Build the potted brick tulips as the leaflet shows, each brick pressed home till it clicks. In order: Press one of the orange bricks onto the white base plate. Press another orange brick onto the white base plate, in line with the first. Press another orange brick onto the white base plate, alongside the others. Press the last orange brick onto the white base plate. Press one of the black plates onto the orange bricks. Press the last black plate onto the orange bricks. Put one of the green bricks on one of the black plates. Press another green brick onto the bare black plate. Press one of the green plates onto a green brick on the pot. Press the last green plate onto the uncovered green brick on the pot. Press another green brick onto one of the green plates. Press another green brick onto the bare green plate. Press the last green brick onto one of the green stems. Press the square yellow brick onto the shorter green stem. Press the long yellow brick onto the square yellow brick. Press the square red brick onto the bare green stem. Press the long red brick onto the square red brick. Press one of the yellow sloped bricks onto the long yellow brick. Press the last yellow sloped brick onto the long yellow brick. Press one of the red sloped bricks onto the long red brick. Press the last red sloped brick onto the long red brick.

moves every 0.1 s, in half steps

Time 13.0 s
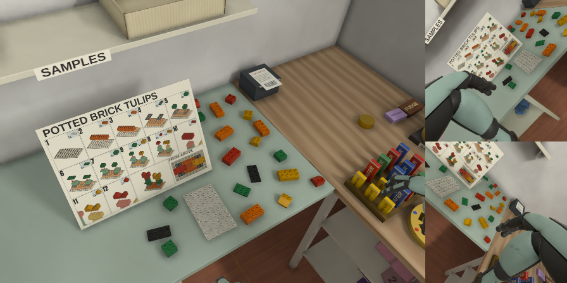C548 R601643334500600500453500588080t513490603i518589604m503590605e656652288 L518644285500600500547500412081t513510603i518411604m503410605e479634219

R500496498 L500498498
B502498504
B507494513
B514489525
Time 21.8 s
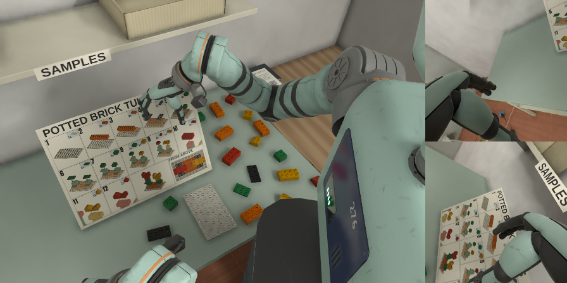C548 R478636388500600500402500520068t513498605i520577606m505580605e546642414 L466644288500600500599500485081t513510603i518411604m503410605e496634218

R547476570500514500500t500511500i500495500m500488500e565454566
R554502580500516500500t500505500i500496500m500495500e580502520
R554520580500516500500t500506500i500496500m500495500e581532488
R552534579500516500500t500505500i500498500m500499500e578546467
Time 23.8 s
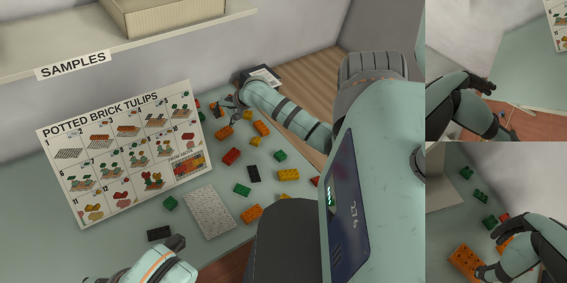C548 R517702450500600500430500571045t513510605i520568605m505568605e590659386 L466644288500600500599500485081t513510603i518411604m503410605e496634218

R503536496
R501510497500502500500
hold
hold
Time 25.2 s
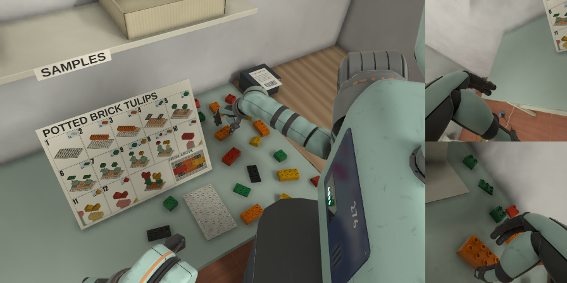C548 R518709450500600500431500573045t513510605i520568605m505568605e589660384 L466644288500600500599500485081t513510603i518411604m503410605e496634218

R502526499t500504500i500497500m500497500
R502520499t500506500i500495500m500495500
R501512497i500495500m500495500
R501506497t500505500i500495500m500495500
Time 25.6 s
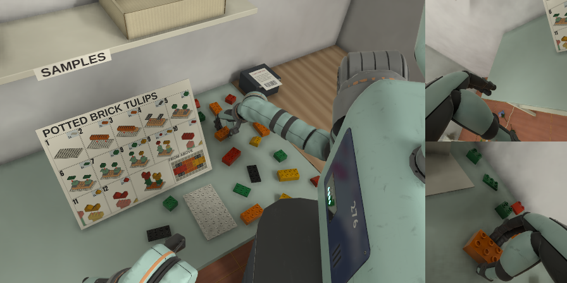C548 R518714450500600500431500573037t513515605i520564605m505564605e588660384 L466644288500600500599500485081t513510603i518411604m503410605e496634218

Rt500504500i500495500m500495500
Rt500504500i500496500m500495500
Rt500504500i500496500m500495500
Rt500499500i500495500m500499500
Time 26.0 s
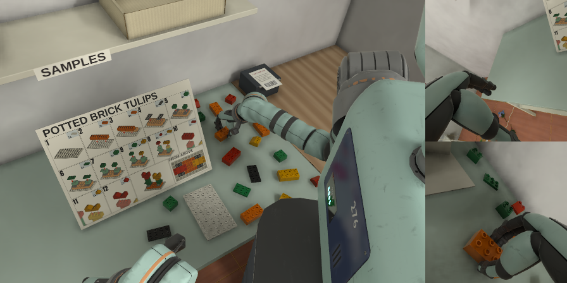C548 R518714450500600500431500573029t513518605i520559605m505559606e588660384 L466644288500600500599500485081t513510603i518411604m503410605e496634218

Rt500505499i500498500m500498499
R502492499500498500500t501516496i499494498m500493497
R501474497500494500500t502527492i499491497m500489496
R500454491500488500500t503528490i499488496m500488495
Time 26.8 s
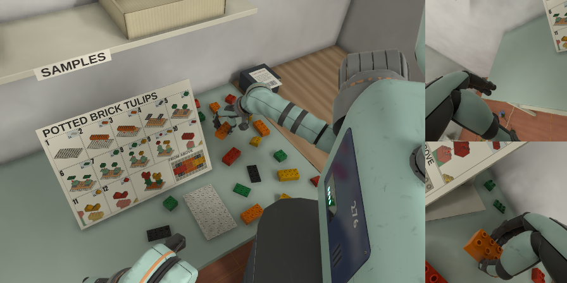C548 R517701440500600500417500556026t513520604i520558605m505559605e596658385 L466644288500600500599500485081t513510603i518411604m503410605e496634218

R492476419498464501500
R493484416500464500500
R492490414500466500500
R492494414497466499500
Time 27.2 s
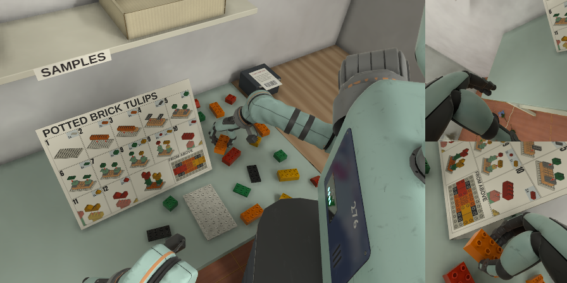C548 R515697419500600501404500529026t513520604i520558605m505558605e602656382 L466644288500600500599500485081t513510603i518411604m503410605e496634218

R492498414497464499500e512496489
R492502414498464501500
R489504413498466501500
R490508415500466500500
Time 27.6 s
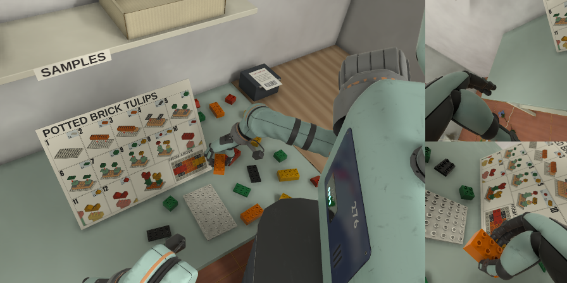C548 R512698400500600500400500503026t513520604i520558605m505558605e605655380 L466644288500600500599500485081t513510603i518411604m503410605e496633218

R491510417500464500500
R492510414497464499500e497504495
R491512417497466499500
R491516417500466500500
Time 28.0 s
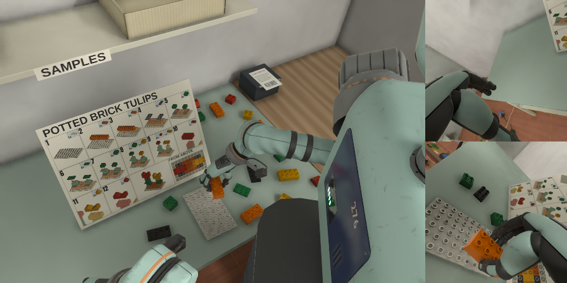C548 R510702382501600501403501476026t513520604i520558605m505558605e604656378 L466644288500600500599500485081t513510603i518411604m503410605e496634218

R492520419500466500500
R492522423498466501500
R493526438498472501500e481508498
R495526455500478500500e482508496
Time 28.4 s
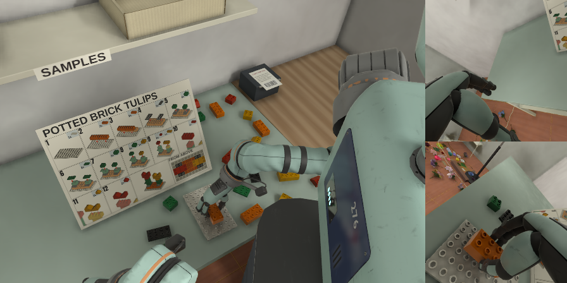C548 R509708366500600501411501454026t513520604i520558605m505558605e601658378 L466644288500600500599500485081t513510603i518411604m503410605e496634218

R499514476500486500500e489504501
hold
hold
hold
hold
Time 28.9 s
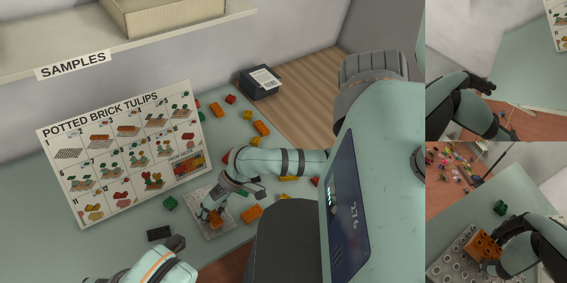C548 R508709365500600501413501450026t513520604i520558605m505558605e600658378 L466644288500600500599500485081t513510603i518411604m503410605e496634218

R497504499498502501500
R493512499496504502500
R491512500
R491508500
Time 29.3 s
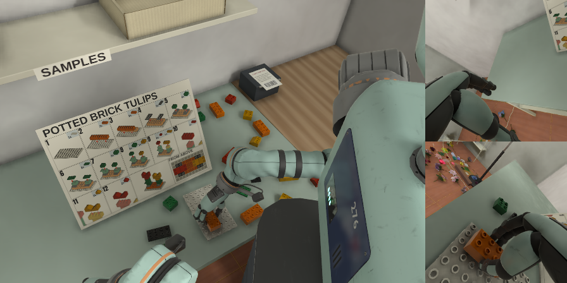C548 R507712365500600499412499452026t513520604i520558605m505558605e598659378 L466644288500600500599500485081t513510603i518411604m503410605e496634218

hold
R500498500t503526490
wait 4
R503498501
hold
hold
hold
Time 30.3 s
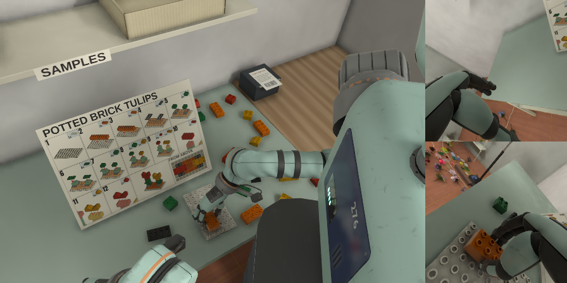C548 R506712365500600499412499452026t513520604i520558605m505558605e598659378 L466644288500600500599500485081t513510603i518411604m503410605e496634218

R502504499t504531487i497484495m499484493
R502510499t504533487i497483495m499483493
R503518501
R503526501t505533486
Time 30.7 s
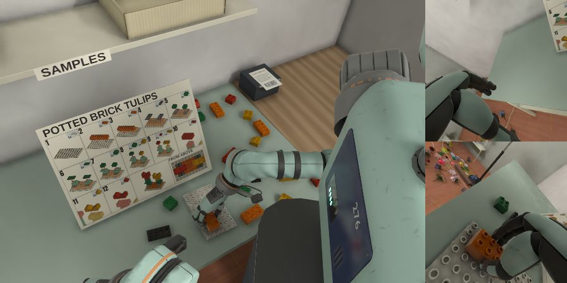C548 R506713365499600499412499452025t513520604i519558605m505558604e598659378 L467644288500600500599500485081t513510603i518411604m503410605e496634218

R503524501t504533486i499484495
hold
hold
R501506502t502518495i499492498m500492497
R501496502t499500500i499500500m500499500
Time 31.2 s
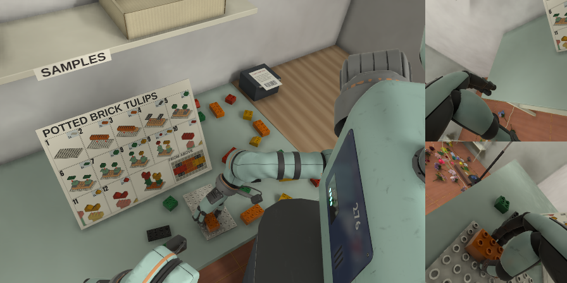C548 R506713365499600499412499452025t513520604i519558605m505558604e597659378 L467644288500600500599500485081t513510603i518411604m503410605e496634218

R503496501t500499500i499501500m500501500
Rt500499500i500501500m500501500
Rt500499500i500502500m500502500
Rt500498500i500502500m500502500
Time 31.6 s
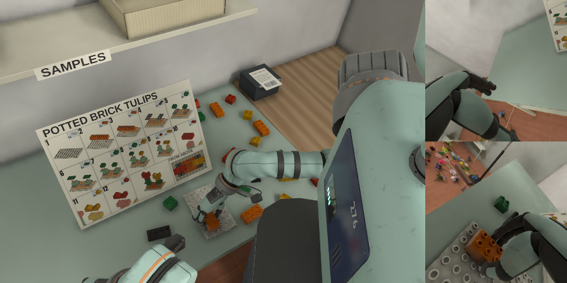C548 R507713365500600499412499452030t512517604i519560605m505560605e598659378 L466644288500600500599500485081t513510603i518411604m503410605e496634218

Rt500495500i500506500m500506500
Rt500496500i501505500
Rt500498500i501502500m500503500 E498501
R500496500 E481508
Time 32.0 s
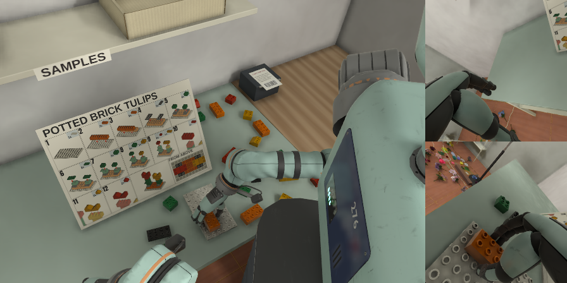C548 R507713365500600499412499452039t512513604i520565605m505565605e598659378 L466644288500600500599500485081t513510603i518411604m503410605e496634218

E452521
E420534
E398544
E395545
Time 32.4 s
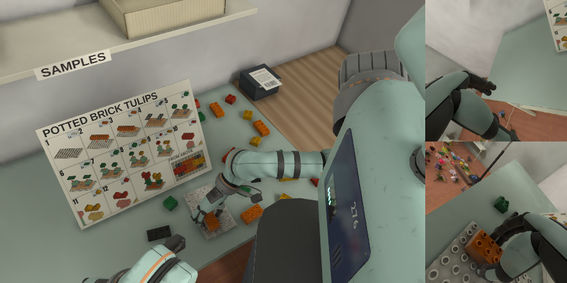C548 R506713365500600499412499452038t512513604i520564605m505565605e598659378 L466644288500600500599500485081t513510603i518411604m503410605e496634218

E413538
E445524
hold
hold
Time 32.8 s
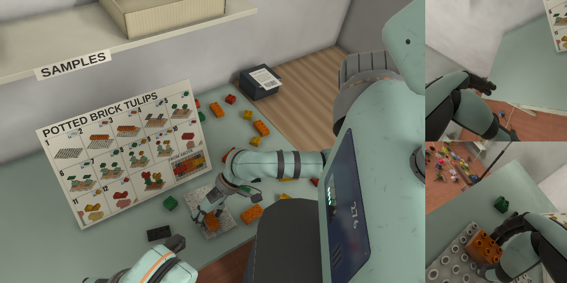C548 R506713365500600499412499452038t512513604i520564605m505565605e598659378 L466644288500600500599500485081t513510603i518411604m503410605e496634218

hold
hold
hold
hold
R503474499500498500500
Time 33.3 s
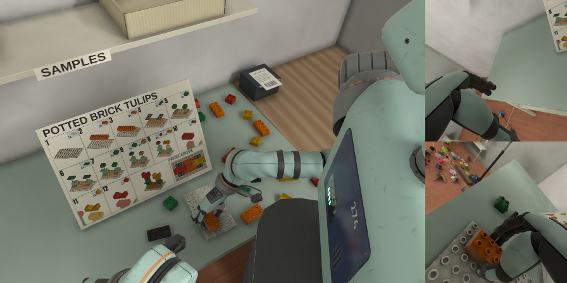C548 R507712365500600499412499452038t512513604i520564605m505565605e598659378 L466644288500600500599500485081t513510603i518411604m503410605e496634218

R503454499500496500500e503498506
R506460501500484500500e498494524
R512474502500470500500t500497500i500504500m500503500e494490549
R519482503500464500500e495486556
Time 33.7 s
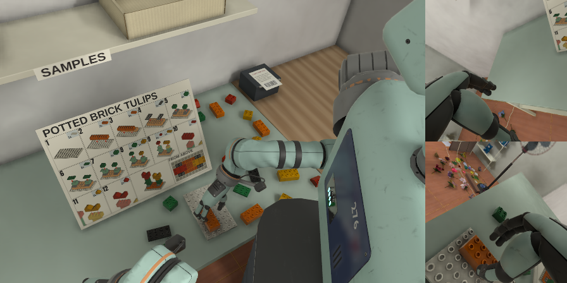C548 R508705365500600499421499438041t512512604i520566605m505566605e598657384 L466644288500600500599500485081t513510603i518411604m503410605e496633218

R522488505500464500500
R522490505500464500500
R525492504500464500500
R526494503500464500500
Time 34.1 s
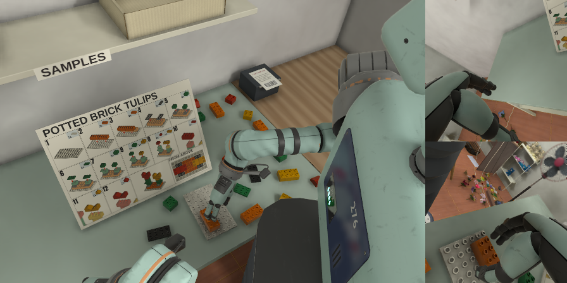C548 R514703366499600500442500419044t512511604i520568605m505568605e597653396 L466644288500600500599500485081t513510603i518411604m503410605e496634218

R525494504498464499500e490484535
R525496504498464499500
R525496504500464500500
R525498504501464498500
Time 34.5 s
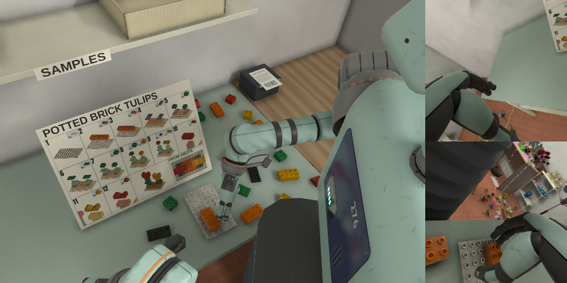C548 R519703367500600500467500406044t512511604i520568605m505568605e595650404 L466644288500600500599500485081t513510603i518411604m503410605e496634218

R525498504501464498500
R526498503500466500500
R526498503500466500500
R526498503500464500500e486492517
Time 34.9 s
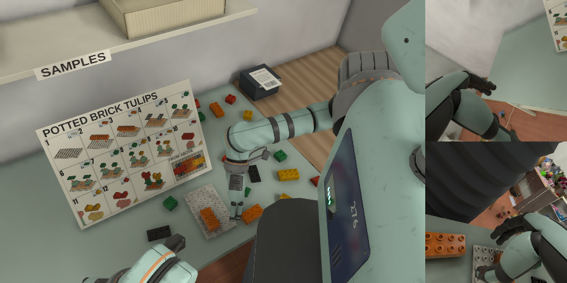C548 R524703368500600500494500400044t512511604i520568605m505568605e592646410 L466644288500600500599500485081t513510603i518411604m503410605e496634218

R525500504500464500500e485492515
R525500504500464500500e484490516
R525500504501464498500e484490516
R526502503501464498500e483494514
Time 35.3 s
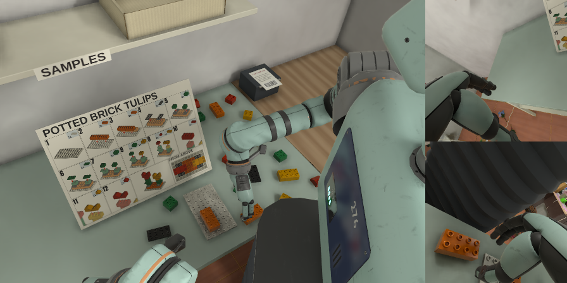C548 R530704370500600500522500402044t512511604i520568605m505568605e589644413 L466644288500600500599500485081t513510603i518411604m503410605e496634218

R525502504500464500500
R525502504500464500500
R523502503500464500500
R521506503500466500500
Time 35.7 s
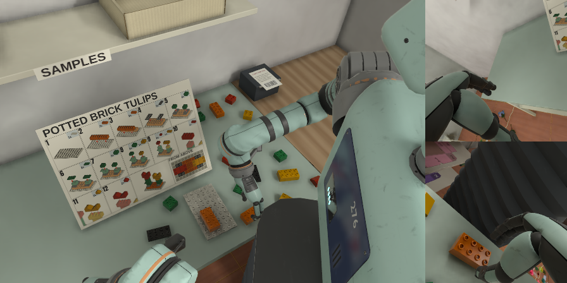C548 R534705370500600500545500411044t512511604i520568605m505568605e586643416 L466644288500600500599500485081t513510603i518411604m503410605e496634218

R520510502500468500500
R513506500500480500500
hold
hold
hold
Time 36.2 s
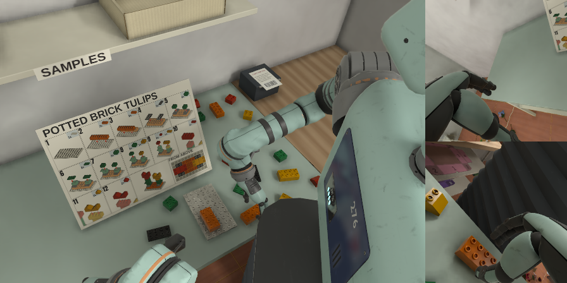C548 R537707371500600500558500419044t512511604i520568605m505568605e584643417 L466644288500600500599500485081t513510603i518411604m503410605e496634218

R504506497501498498500
R506514497
R504522497e507514483
R503526499t501504500i500497500m500498500
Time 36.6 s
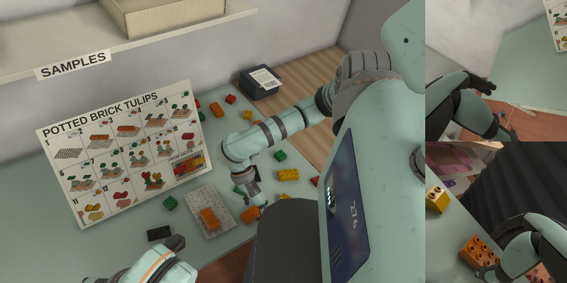C548 R538710371501600500559500419044t512511604i520568605m505568605e584645415 L466644288500600500599500485081t513510603i518411604m503410605e496634218

R503520499t501506500i500495500m500496500
R501512498
R501506498t500505500i500495500m500496500
Ri500496500m500496500
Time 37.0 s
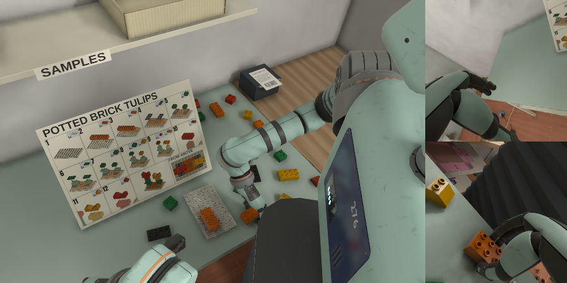C548 R538714371501600500559500419036t513516604i520564605m505564605e584646413 L466644288500600500599500485081t513510603i518411604m503410605e496634218

Rt500503500i500496500m500496500
R503496499t500503500i500496500m500496500
Rt500504500i500496500m500496500
Rt500499500i500501500m500496500
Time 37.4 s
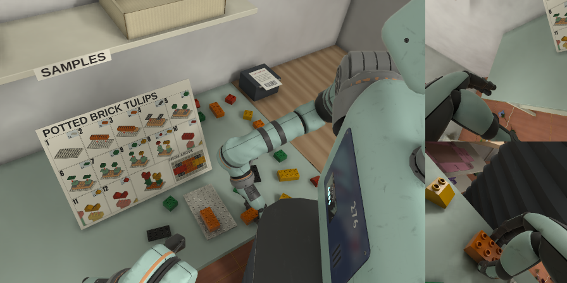C548 R538714371501600500559500419029t513518605i520559605m505560605e584646413 L466644288500600500599500485081t513510603i518411604m503410605e496634218

Rt500506499i500498500m500499500
Rt501516496i499493498m500495498
Rt502526492i499488497m500490496
Rt502526491i499487496m500488495
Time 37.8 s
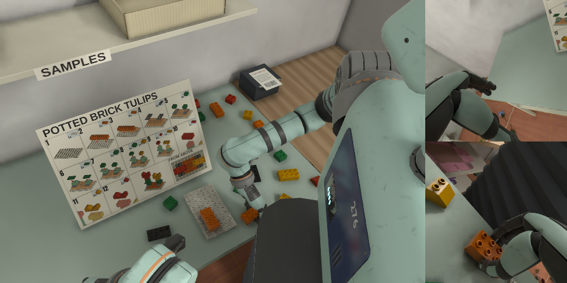C548 R538714371501600500559500419026t513520604i520559605m505559605e584646413 L466644288500600500599500485081t513510603i518411604m503410605e496634218

Rt503526491i498486496m499487495
hold
hold
hold
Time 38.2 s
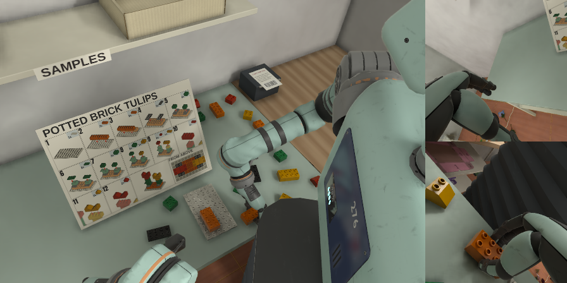C548 R538714371501600500559500419026t513520604i519559605m504559605e584646413 L466644288500600500599500485081t513510603i518411604m503410605e496634218

R501490498
R501484498501500503500
R501480498
R503476499500500500500
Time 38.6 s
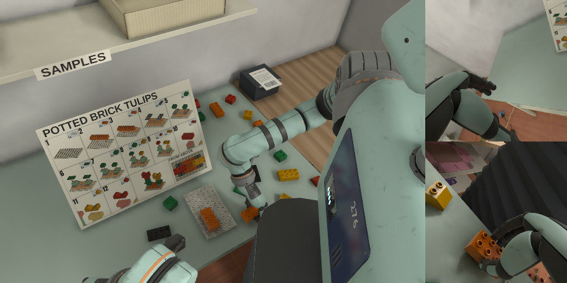C548 R538711370499600500559501419026t513520604i519559605m504559605e584645414 L466644288500600500599500485081t513510603i518411604m503410605e496634218

R503474499
R501474498
R501484498
hold
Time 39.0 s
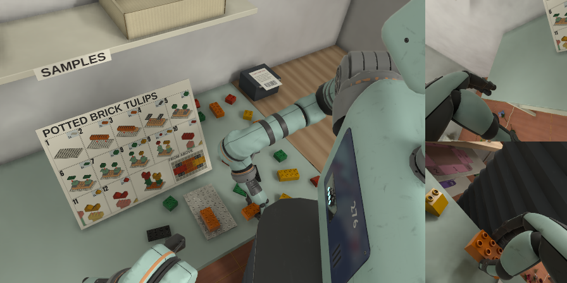C548 R538707370500600500559500419026t513520604i519559605m504559605e584643416 L466644288500600500599500485081t513510603i518411604m503410605e496634218

hold
R495486502500516500500
R486476501500532500500e518494501
R480478503500536500500e517498498
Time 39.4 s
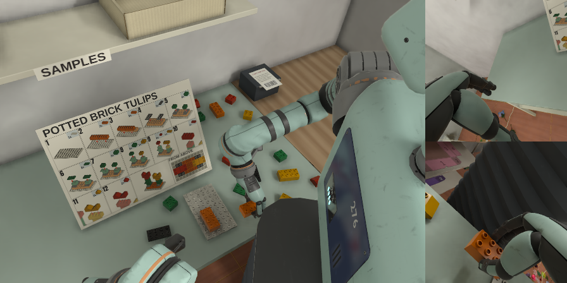C548 R535704371500600500546500411026t513520604i519559605m504559605e586642416 L466644288500600500599500485081t513510603i518411604m503410605e496634218

R478482504500536500500t501526491e513500498
R475488505500536500500e509502496
R471490507500536500500e508502493
R471492507500534500500e507504490
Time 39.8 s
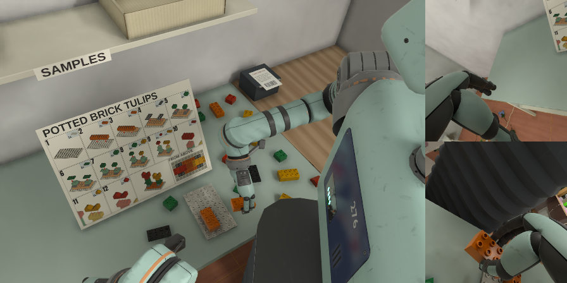C548 R529702372501600500519500402026t512520604i519559605m504559605e588642416 L466644288500600500599500485081t513510603i518411604m503410605e496634218

R470492504500534500500
R471494503502536501500
R472496505502536501500
R472496505499536502500
